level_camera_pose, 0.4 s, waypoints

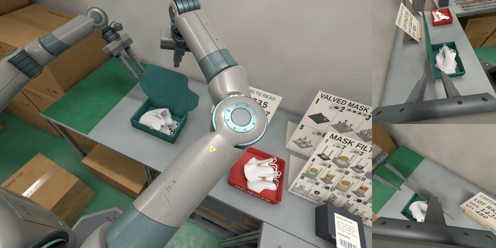R -8 431 631, -8 90 42, 100 7 4, 0. L -187 540 692, 54 81 -24, -41 0 -91, 45. Base. Camera 750, 6 80 60, 100 -7 0
R498608408492590542600507504000 L453635423554581476459500409045 B500500500

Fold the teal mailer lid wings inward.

R497608411493590543600506503000 L453635423553581476459500409045
